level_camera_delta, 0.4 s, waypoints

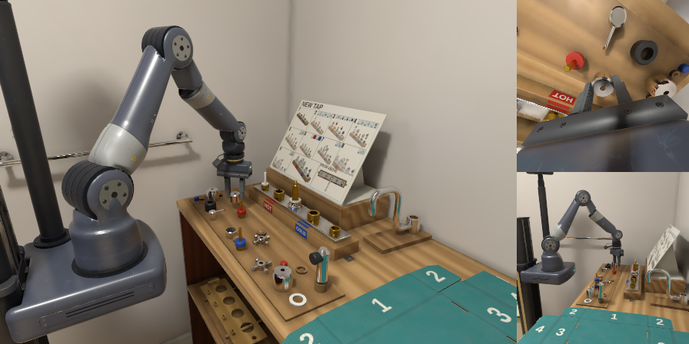R -82 446 1016, 0 100 0, -96 0 28, 38. Base. Camera 510, 0 34 94, 100 1 0

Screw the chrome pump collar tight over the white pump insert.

R587419582499522500463 B500500500
